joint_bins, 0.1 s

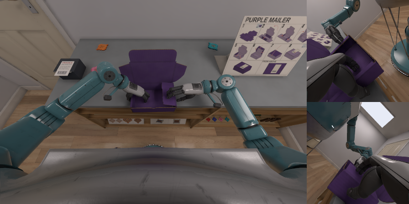R joints 21 30 -16 100 103 -76 -75, 407 -105 828, -1 61 -79, -2 79 61, 57, tips 15 11 124, 21 83 125, 4 82 125. L joints 45 32 -50 107 66 -78 -36, 421 88 781, 1 9 -100, -2 100 9, 66, tips 15 -7 124, 21 -89 125, 4 -87 125. Torso joints 247. Base. Head 0 63. Camera 154 0 1281, 45 0 -89, 0 -100 0

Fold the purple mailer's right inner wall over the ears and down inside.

129 129 126 129 125 129 130 152 128 128 128 128 128 128 128 128 128 128 128 128 128 128 128 128 188 128 128 128 128 128 128 128 128 128 128 128 128 128 128 128
